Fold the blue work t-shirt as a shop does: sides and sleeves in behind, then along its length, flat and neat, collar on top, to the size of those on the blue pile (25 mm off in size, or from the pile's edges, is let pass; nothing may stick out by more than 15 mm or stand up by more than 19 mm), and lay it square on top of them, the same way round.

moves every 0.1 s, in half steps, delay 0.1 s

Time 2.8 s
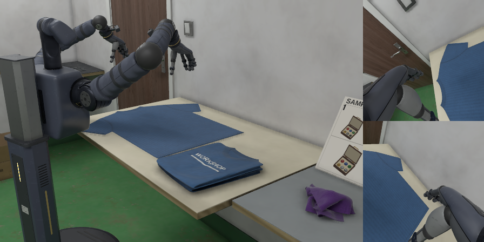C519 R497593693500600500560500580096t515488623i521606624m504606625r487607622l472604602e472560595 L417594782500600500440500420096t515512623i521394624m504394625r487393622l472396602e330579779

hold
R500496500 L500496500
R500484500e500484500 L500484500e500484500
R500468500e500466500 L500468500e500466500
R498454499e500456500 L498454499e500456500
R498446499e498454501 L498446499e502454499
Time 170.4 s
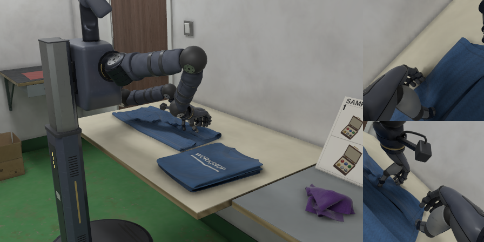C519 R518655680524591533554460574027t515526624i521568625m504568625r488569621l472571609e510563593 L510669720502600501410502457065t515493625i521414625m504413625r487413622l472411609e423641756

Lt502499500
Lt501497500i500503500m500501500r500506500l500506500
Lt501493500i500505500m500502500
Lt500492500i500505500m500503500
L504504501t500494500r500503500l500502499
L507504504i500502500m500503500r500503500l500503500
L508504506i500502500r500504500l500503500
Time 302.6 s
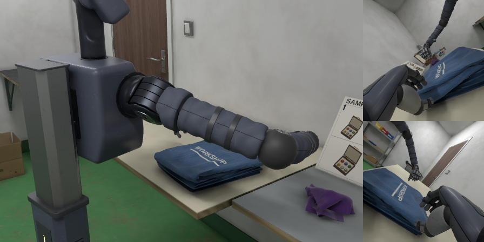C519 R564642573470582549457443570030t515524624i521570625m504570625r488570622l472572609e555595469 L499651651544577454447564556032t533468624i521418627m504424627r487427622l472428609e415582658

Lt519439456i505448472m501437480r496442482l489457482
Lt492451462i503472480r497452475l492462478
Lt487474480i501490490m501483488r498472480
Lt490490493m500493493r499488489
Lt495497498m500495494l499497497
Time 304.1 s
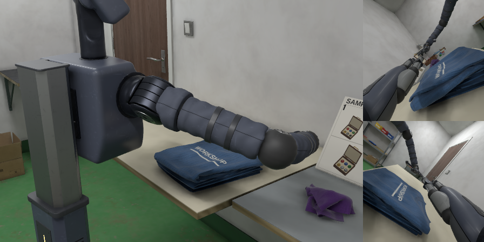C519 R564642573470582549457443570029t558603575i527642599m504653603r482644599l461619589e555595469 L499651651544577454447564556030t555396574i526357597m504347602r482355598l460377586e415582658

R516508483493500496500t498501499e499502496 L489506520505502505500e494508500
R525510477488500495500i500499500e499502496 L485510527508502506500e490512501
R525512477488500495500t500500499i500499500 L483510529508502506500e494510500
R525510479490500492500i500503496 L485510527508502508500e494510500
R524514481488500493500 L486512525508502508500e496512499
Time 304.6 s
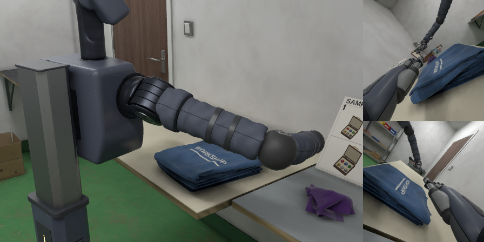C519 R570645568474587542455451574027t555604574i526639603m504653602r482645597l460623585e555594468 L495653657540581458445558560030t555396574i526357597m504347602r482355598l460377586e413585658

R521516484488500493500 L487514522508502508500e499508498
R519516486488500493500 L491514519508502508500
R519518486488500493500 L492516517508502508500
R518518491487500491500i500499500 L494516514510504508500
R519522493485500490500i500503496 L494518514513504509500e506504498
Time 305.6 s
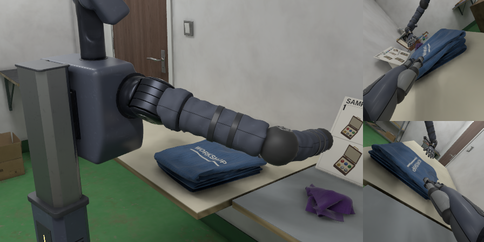C519 R581658561488598517448479583028t555604574i526641600m504654602r482645597l460623585e558595474 L490664667523594473441535572030t555396574i526357597m504347602r482355598l460377586e418587657

R510526497485498492500 L498520509513504509500
R510522499485500492500 L499518511511504509500e509506494
R508516500487500489500 L500512508511502509500e506504498
R506510498485500490500 L498508507513502509500e498492501
R502506501490500492500i500499500 L501504502510502506500e501496502
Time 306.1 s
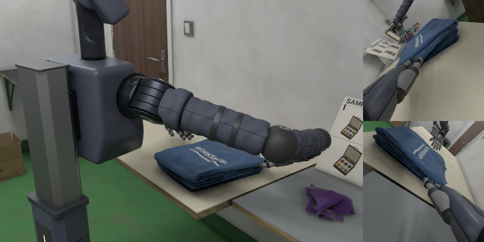C519 R585664560497600503446496584029t555604574i527641600m504654602r482645597l460623585e559595478 L489669670513598484440521577030t555396574i526357597m504347602r482355598l460377586e420587656

R499508502i500503496 L501506498
R497510505i500499500 L504508493
R495508505i500504494 L506506492
R493504506 L508502490
R494502508 L506500490
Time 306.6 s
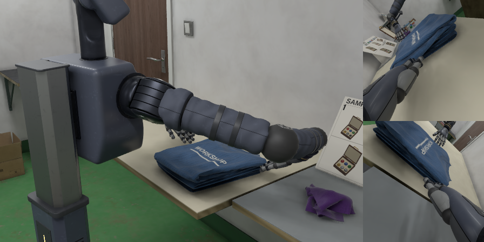C519 R584666561500600500446500584028t555604574i526639602m504654602r482645597l460623585e559596479 L490671669511598486440518578030t555396574i526357597m504347602r482355598l460377586e421588656

R496500507 L506498492
R495500505 L506500492
R495500505 L506500492
R495500505i500499500 L506500492
R494498508i501503496 L506500490
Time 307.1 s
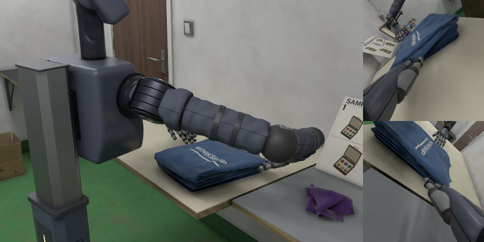C519 R583666562500600500446500584028t555604574i526641601m504654602r482645597l460623585e559596480 L492671666511598486440518578030t555396574i526357597m504347602r482355598l460377586e421587656

R494498508 L506500490
R496500507 L506500490
R496500507 L506498490
R494500508i500503496 L506498490
R494498508i500499500 L506500490
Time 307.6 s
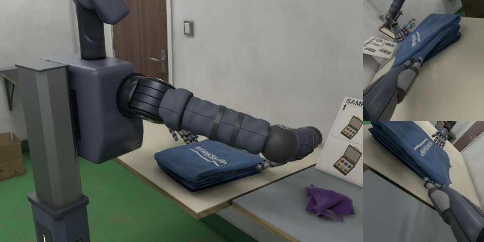C519 R582666565500600500446500584028t555604574i527641600m504654602r482645597l460623585e559596481 L494671664511598487440518578030t555396574i526357597m504347602r482355598l460377586e421586656

R494498508i500503496 L508500490
R494500508 L508500490
R494500508 L508498490
R494500508 L508498490
R494498508i500499500 L508500490
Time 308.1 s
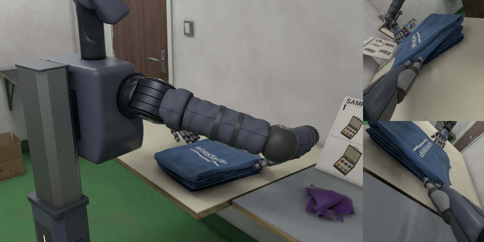C519 R580666567500600500446500584028t555604574i526641600m504653602r482645597l460623585e559597482 L496671661511598486440518578030t555396574i526357597m504347602r482355598l460377586e422586656

R494498508i500503496 L508500490
R492500508 L509498487
R492500508 L510498485
R496500507 L508500490
Lm500499499
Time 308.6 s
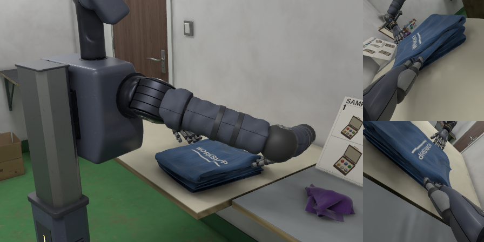C519 R578666569500600500446499584028t555604574i526641600m504653602r482645597l460623585e559597483 L498671658512598486440518578029t555396574i526357597m504347603r482355598l460377586e422586656

R500500500i500499500
Ri501503496m501500500 Lm500500499
hold
hold
Ri500503496
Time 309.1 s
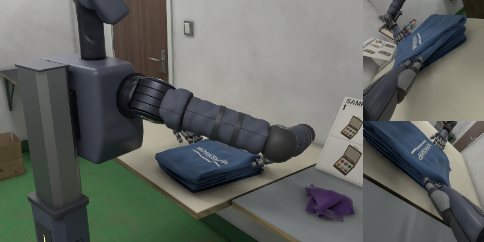C519 R578666569500600500446499584028t555604574i527641600m505653602r482645597l460623585e559597483 L498671658512598486440518578030t555396574i526357597m505346601r482355598l460377586e422586656

Ri500499500 Lm500501501
Ri500503496
R505500495 L497500503501500502500
R508500490 L492500508
R509498489498500501500m499500500 L491502513m500501502
R508498490 L491500513501500502500
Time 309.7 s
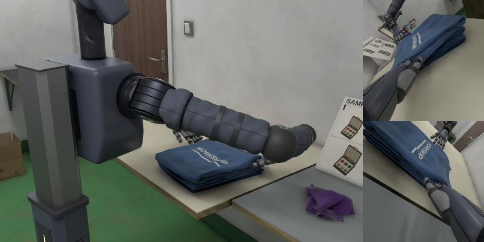C519 R579666568500600500446500584028t555604574i526641600m505653602r482645597l460623585e559597482 L497671659511598486440518578030t555396574i526357597m504347601r482355598l460377586e422586656

R508498490i500499500 L491500511m500500501
R509498487 L491498513
R509498487i500499500 L489498513m500500499
R509498487i501505494 L489498513
R509496487e500490492 L488498516
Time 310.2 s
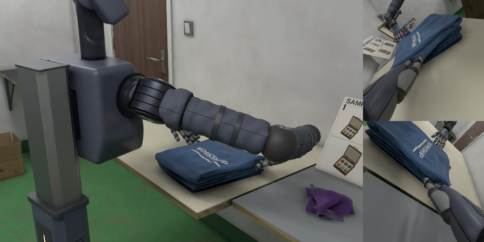C519 R582665565500600500446500584027t555604574i526637604m504653602r482645597l460623585e559596481 L495671662510599486440517578029t555396574i526357597m504347603r482355598l460377586e421586656

R509494487e503486495 L488496518
R509492487i500504495e500492494 L488494516
R509490487 L488492516
R508490485 L488490518
R508488485i500499500 L486490518
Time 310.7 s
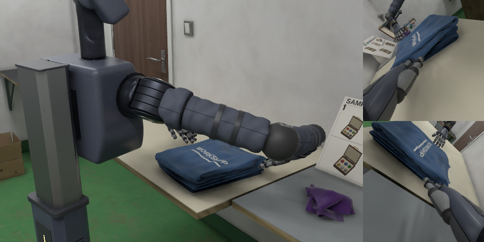C519 R584663561500600500446500584028t555604574i526641601m504653602r482645597l460623585e559594479 L491669667510599486440517578029t555396574i526357597m504347602r482355598l460377586e420586656

R511488487i500503496 L486490518
R511488487 L488490518
R506492492 L493494512
L497498503
Ri501503496
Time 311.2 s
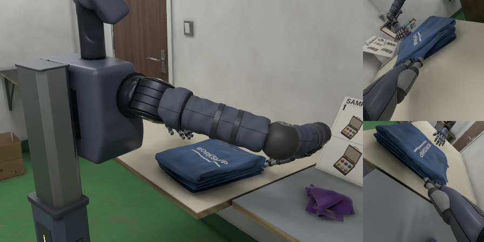C519 R586661558500600500446500584028t555604574i526641600m504653602r482645597l460623585e559593477 L489667671510599486440517578029t555396574i526357597m504347602r482355598l460377586e419585657

Ri500499500
Ri501503496
Le492512500
Le485524500
Le485530500
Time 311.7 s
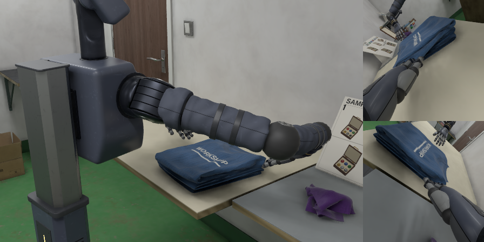C519 R586661558499600500446500584028t555604574i527641601m504653602r482645597l460623585e559593478 L488667671510599486440517578029t555396574i526357597m504347602r482355598l460377586e417588657

Le485530498
Ri500499500 Le487530497
Ri500503496 Le488530495
Ri500503496 Le490530494
Le490530492
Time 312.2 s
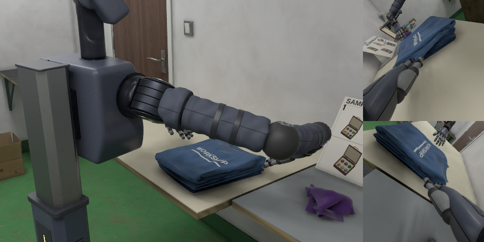C519 R586661558500600500446500584028t555604574i526640601m504653602r482645597l460623585e559593478 L489667671510599486440517578029t555396574i526357597m504347602r482355598l460377586e414596655

Le494532491
Le497532490
Le497532488
Le501532489
Le503530487
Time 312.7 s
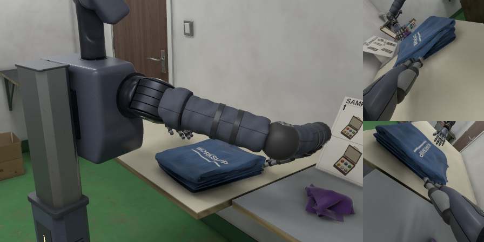C519 R586661558500600500446500584028t555604574i526640601m504653602r482645597l460623585e559593478 L488667671510599486440517578029t555396574i526357597m504347602r482355598l460377586e412605653

Le505530486
Le506530486
Le508530483
Le510530483
Le512528482
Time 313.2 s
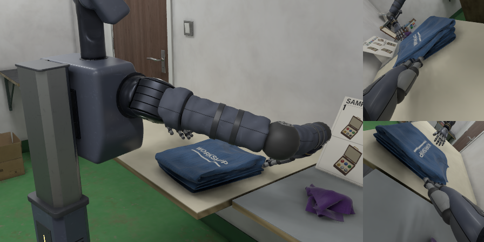C519 R586661558500600500446500584028t555604574i526641601m504653602r482645597l460623585e559593478 L488667671510599486440517578029t555396574i526357597m504347602r482355598l460377586e414613648

Le514526482
R498494499500502500500 L500494500501498502500e506520486
R496484499500508500500 L499484498501492502500e488514495
R494474500499512498500 L499472496502486501500e473510499
R491468498499516498500 L498468494502482501500
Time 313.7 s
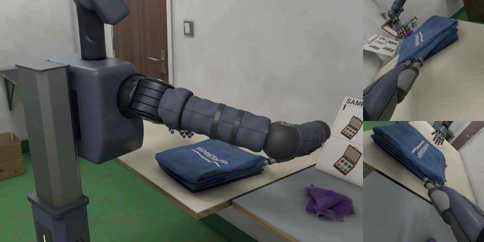C519 R586658558500600499451501587028t555604574i526641601m504653602r482645597l460623585e559591475 L489664671510599488435516574029t555396574i526357597m504347602r482355598l460377586e413618645

R489466499500518500500 L498464492501480502500
R490466501502520499500 L500464492501480502500
R488464501502522499500i500499500 L502462491501478502500
R484464500500524500500i500503496 L503460487501476504500
R479464499500524500500 L502458485501474504500
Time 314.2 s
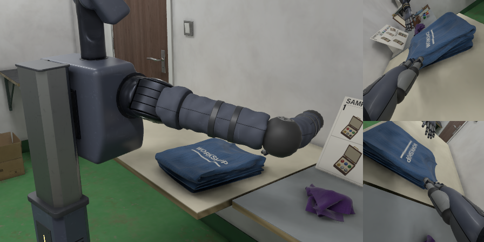C519 R582648558500600500469500595027t555604574i526639603m504653602r482645597l460623585e557586467 L489653668509599491421513560029t555396574i526357597m504347602r482355598l460377586e404619646

R478464502500524500500 L501460481501474502500
R476464502500526500500 L502460479501474502500
R474466503500526500500i501503496 L502460479501472504500
R472468504501526502500i500499500 L504462476501472504500
R470468504501526502500i501503496 L505464474501472504500
